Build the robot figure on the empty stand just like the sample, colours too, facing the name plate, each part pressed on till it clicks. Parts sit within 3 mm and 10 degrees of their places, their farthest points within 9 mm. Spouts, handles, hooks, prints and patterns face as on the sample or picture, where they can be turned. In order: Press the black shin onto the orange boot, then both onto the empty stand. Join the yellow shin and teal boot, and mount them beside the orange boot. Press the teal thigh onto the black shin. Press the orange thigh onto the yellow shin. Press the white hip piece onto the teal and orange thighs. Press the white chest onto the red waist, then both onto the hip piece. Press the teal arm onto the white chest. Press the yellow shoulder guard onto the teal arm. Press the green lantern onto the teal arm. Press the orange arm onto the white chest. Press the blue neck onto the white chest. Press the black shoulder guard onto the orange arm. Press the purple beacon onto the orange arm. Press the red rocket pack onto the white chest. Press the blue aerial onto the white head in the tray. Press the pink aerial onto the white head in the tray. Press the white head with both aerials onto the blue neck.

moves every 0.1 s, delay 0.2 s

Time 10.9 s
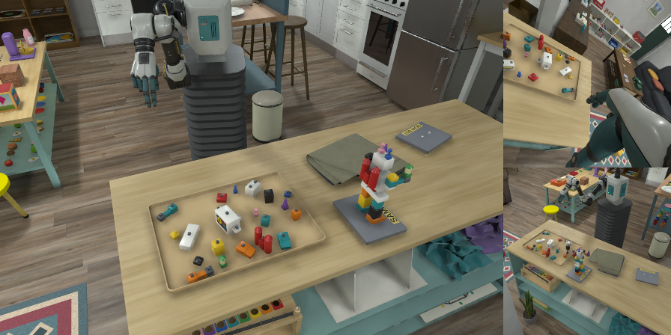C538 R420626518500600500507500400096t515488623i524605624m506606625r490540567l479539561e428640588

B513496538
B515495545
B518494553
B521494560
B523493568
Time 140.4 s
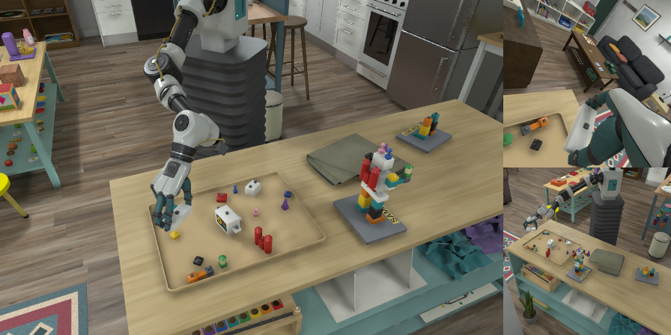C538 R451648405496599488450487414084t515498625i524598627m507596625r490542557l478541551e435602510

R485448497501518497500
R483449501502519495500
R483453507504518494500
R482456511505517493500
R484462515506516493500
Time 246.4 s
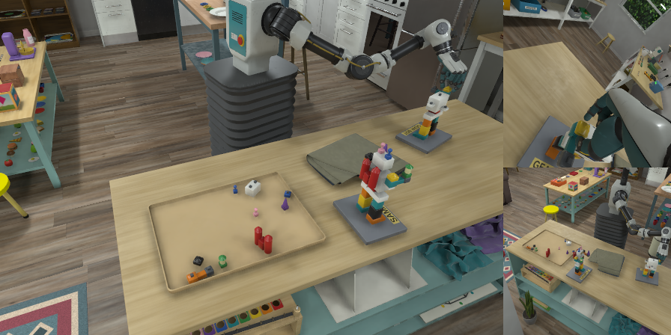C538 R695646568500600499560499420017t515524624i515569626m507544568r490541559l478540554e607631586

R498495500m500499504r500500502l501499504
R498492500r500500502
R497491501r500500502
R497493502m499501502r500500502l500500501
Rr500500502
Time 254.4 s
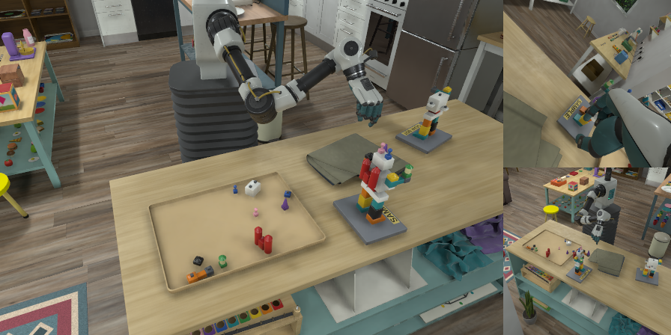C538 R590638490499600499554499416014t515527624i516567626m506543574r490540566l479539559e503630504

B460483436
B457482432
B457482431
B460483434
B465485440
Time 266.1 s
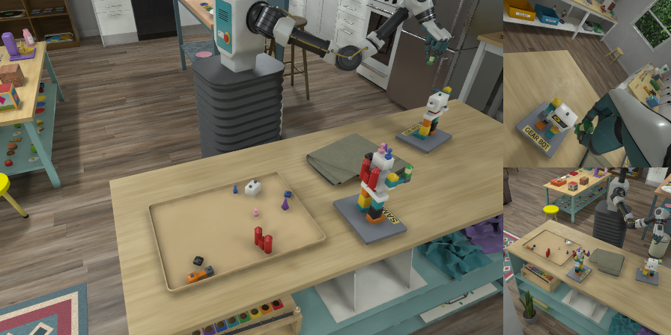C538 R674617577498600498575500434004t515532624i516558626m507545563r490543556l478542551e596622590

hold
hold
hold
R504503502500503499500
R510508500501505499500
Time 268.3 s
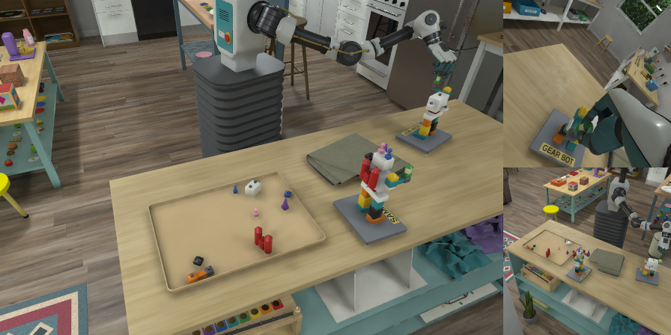C538 R689640578501600498559497420004t516532624i516558626m507545563r490543556l478542551e598622602

hold
R498501500
R497503500500499501500
R497503500
R497501500
R498502500
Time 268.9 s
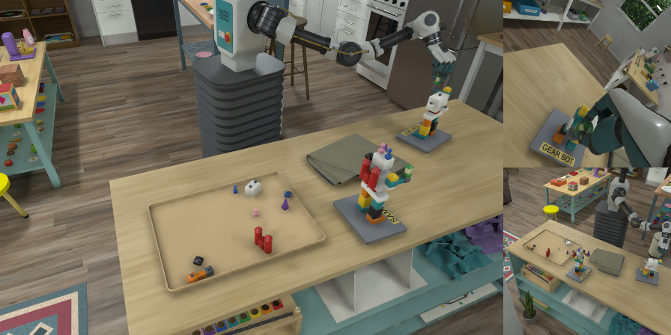C538 R688641578500600498560498420004t516532624i516558626m507545563r490543556l478542551e597623601

R498503500
R498504500
R498504500
R498504500
R498503501
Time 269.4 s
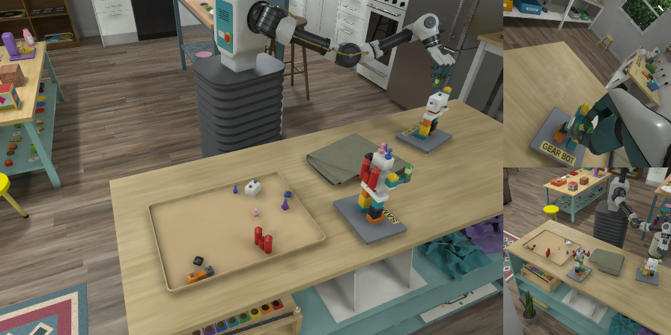C538 R688643578500600498560498420004t516532624i516558626m507545563r490543556l478542551e597624601

R498501501
hold
Rt501514496
hold
hold
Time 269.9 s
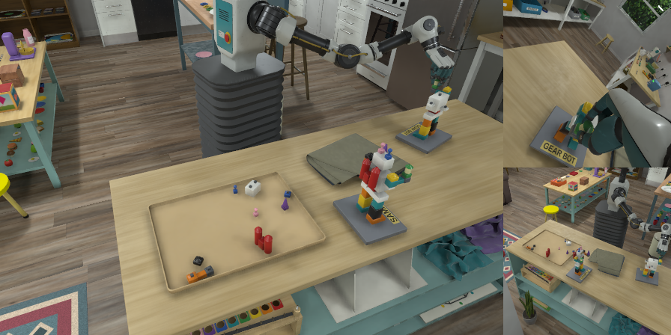C538 R688645578500600498560498420004t516532624i516558626m507545563r490543556l478542551e596625600

R498503500t501515495i503485494
R498507500t501516495
R498510500
R498512500i502486495
R498513499
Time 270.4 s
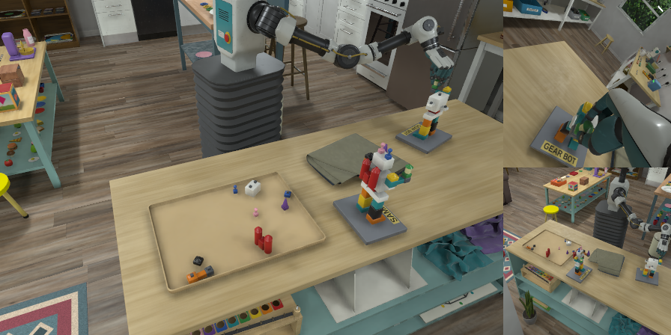C538 R688646578501600498560497420004t516532624i517557625m507545563r490543556l478542551e596625600

R498513499i502485494
hold
hold
hold
R498507499
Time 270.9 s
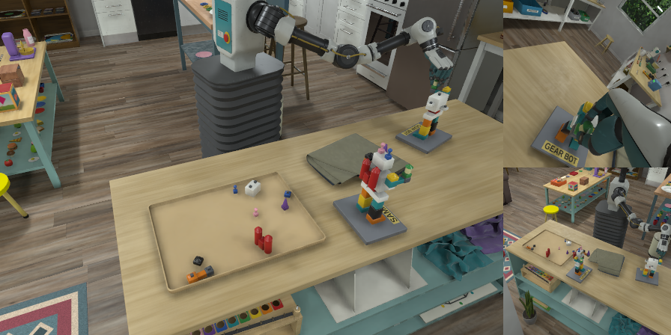C538 R688646579502600498560497420004t516531624i517556625m507545563r490543556l478542551e596625600

R499502499
R499498499
R498496500
R498496500
R498496501
hold
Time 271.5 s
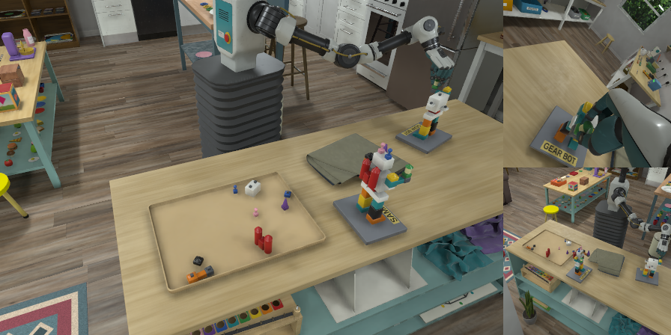C538 R688645578500600498560498420004t515531624i517556625m507545563r490543556l478542551e597624600

hold
hold
R498496500
R498495500
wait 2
Rt501511497i502488496
Rt500504499i500496499
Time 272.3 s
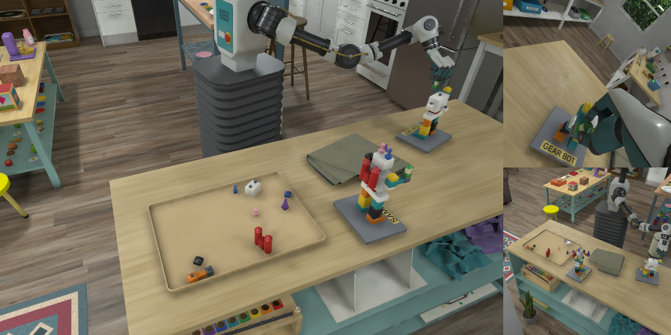C538 R688645578500600498560498420004t515532624i517558626m507545563r490543556l478542551e596625600

Rt500499500i500501500
Rt500497500i499503500
Rt500495500i500504500
Rt500489499i499512499m500499505r500498503l500499501
Rt500493500m500499504l501498505
Rt500497500i499507500m500499508r500498507l500499504
Rm500500506r500500504l500499503
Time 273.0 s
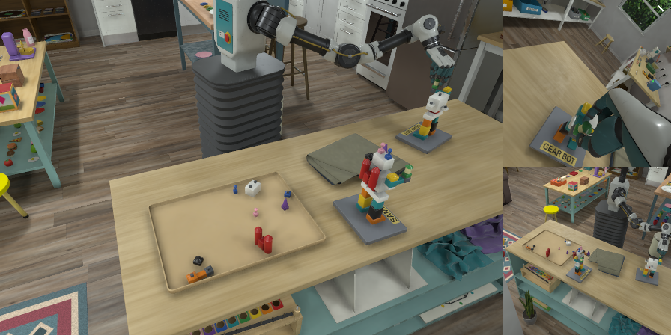C538 R688644578500600498560498420016t515524624i516566625m507544565r490542557l478541552e597624601

Rm500500506r500499503l500500502
Rm500500502r500500502
Rm500500502r500500502l500500502
R498496501r500500502
R498489501r500500502l500500502
R498480500
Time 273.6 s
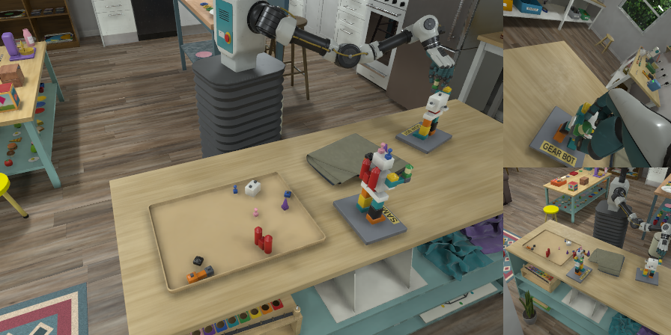C538 R688644578500600498560498420019t515523624i515570626m507543573r490541564l478540557e597624601

R497469494499502500500r500500502l501500501
R494463485499506500500l501500501
R490466470498511500500
R486474456498516500500l500499501
R483480447497519500500
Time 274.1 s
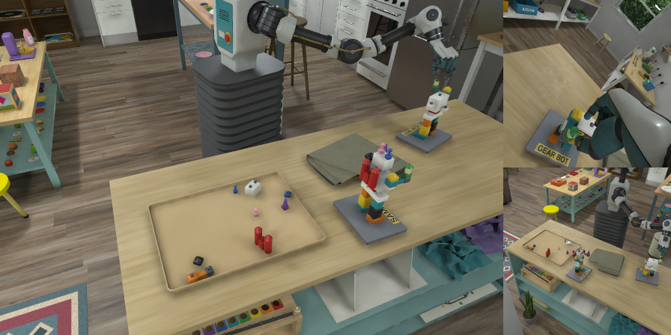C538 R687632574500600497556497417019t515523624i515570626m507543574r490541566l479540559e599616600

R480483447497519500500
R477484448497519500500
R475484449497520499500
R473485449496520499500
R472487450496520500500
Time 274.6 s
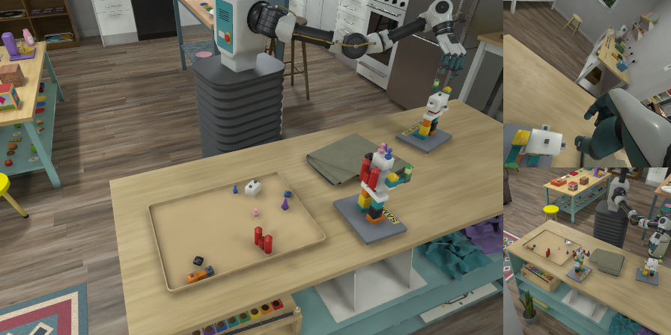C538 R678623548498600493527493404019t515523624i515570626m507543574r490541567l478539560e600609590

R471488453497519500500
R471488458497518500500
R474490465497515500500
R477491472497512500500
R485494484498507500500
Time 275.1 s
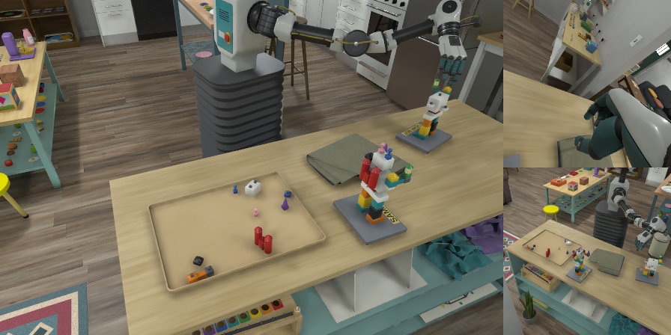C538 R665618524496599488494488401019t515523624i515570626m507543574r490541567l478539560e598604580

R492497494499503500500
hold
hold
hold
hold
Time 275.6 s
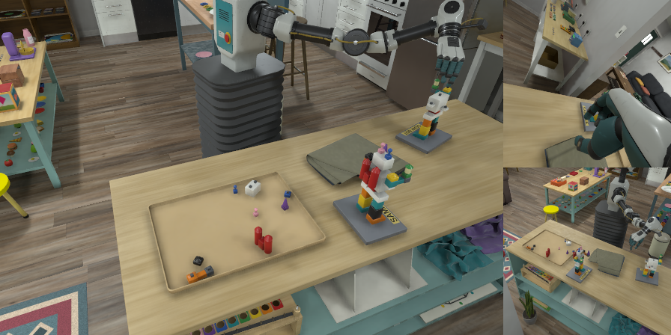C538 R661617518495599486485486402019t515523624i515570626m507543574r490541567l478539560e598603578

R497499501
hold
hold
R497498501
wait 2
B498499498
B493498491
B485496482
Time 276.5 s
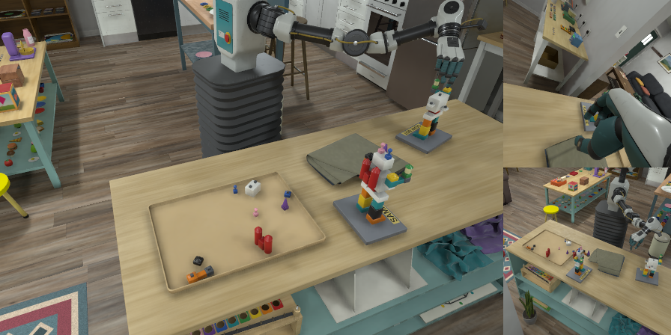C538 R661617518495599486485486402019t515523624i515570626m507543574r490541567l478539560e597603578

B477493472
B469491463
B463490454
B457489448
B453488443
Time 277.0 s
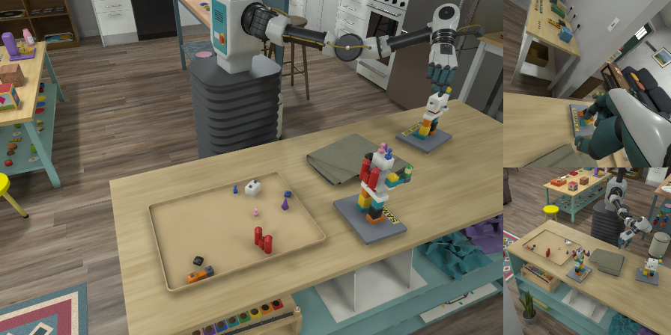C538 R640617493493599487476486404019t515523624i515570626m507543574r490541567l478539560e579603555

B449487438
B448487435
B447486435
B447486435
B448487437
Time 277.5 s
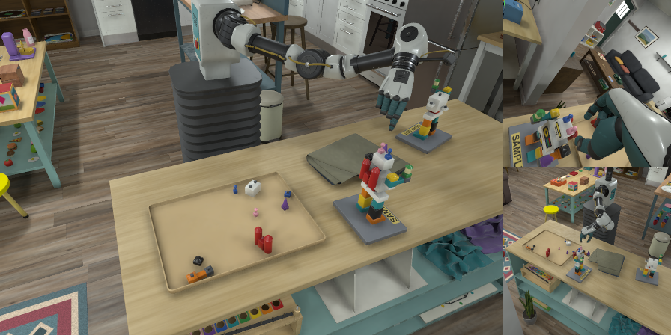C538 R582617444491599489454486412019t515523624i515570626m507543574r490541567l478539560e536603518

B451488440
B454488444
B460489451
B466491458
B473493466
